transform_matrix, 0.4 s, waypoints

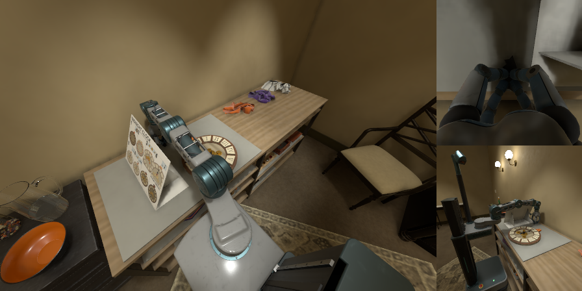R 766 -45 852, 0 0 -100, 71 71 0, 11, tips 0 -15 156, 14 0 157, 0 14 156, -15 0 156. Base. Head -41 48. Camera 0 112 1566, 51 -44 -74, -65 -76 0
matrix: -0.708 0.707 -0.001 0.766 0.707 0.708 0.002 -0.045 0.002 0.001 -1.000 0.852; gripper: 0.011; thumb: 0.000 -0.015 0.156; index: 0.014 0.000 0.157; middle: 0.000 0.014 0.156; ring: -0.015 0.000 0.156
base: 0.000 0.000 0.000
head: -0.708 0.838

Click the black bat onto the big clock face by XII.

matrix: -0.547 0.837 0.000 0.754 0.837 0.547 0.001 -0.068 0.001 0.001 -1.000 0.875; gripper: 0.000; thumb: 0.000 -0.007 0.152; index: 0.000 0.000 0.149; middle: 0.000 0.001 0.149; ring: -0.001 0.000 0.149
